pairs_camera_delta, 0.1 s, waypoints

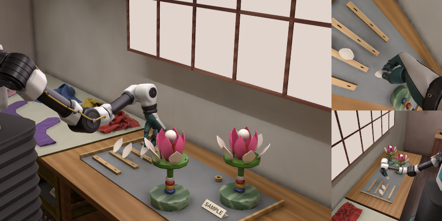R -76 143 1995, -33 93 -13, 73 34 59, 0, tips 15 40 125, 24 53 125, 6 53 125, -10 41 61, -22 40 55. Base. Camera 915, 1 -94 -33

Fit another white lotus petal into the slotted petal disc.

position x=+38 y=-14 z=-45 rotation rx=+0.5 ry=+6.7 rz=+2.0 thumb thumb_x=+0 thumb_y=+6 thumb_z=-2 index index_x=-1 index_y=-2 index_z=-1 middle middle_x=+0 middle_y=-3 middle_z=-1 ring ring_x=+0 ring_y=-1 ring_z=+1 little little_x=+0 little_y=+0 little_z=+0 | base forward=+0 left=-1 turn_left=+0.0
